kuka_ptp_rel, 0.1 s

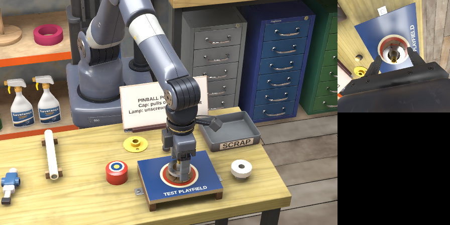R joints -16 43 68 0 70 -77, 570 144 70, -1 0 -100, 100 4 -1, 74. Torso joints 416. Camera 1597 -119 1036, -78 18 -60, 21 98 2

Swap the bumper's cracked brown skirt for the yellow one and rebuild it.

GRIP(66.3)
